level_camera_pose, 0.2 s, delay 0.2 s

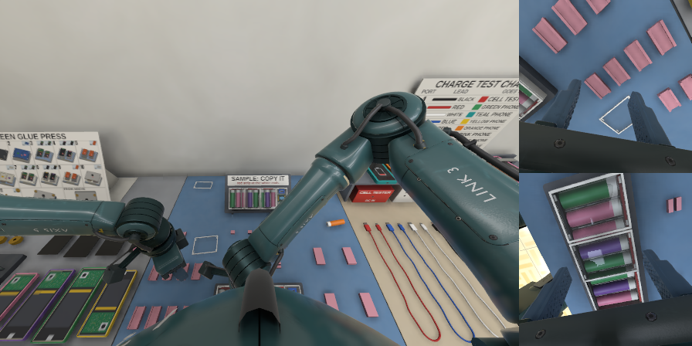R -22 498 109, -1 100 0, 1 0 100, 86. L -211 475 180, 0 100 1, -62 0 79, 57. Base. Head 0 41. Camera 562, 0 66 75, 100 0 0
R495625277499600500501500600086 L447619295500600501438500579057 B500500500 E500500

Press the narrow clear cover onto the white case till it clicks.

R494619277499600500504500600086
